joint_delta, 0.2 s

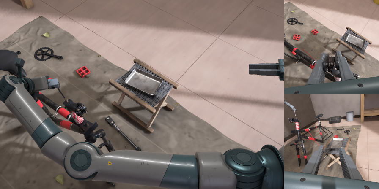R joints 25 23 -13 101 -94 66 -28, 650 -87 586, 33 91 -26, 85 -41 -33, 45. L joints 64 82 -46 47 113 -78 -37, 560 821 712, 64 -26 -72, -8 -96 28, 28. Torso joints 343. Camera -166 537 1596, 58 -7 -81, -11 -99 1

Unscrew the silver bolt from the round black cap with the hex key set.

R500500500500501500500500 L516480508455496465449472
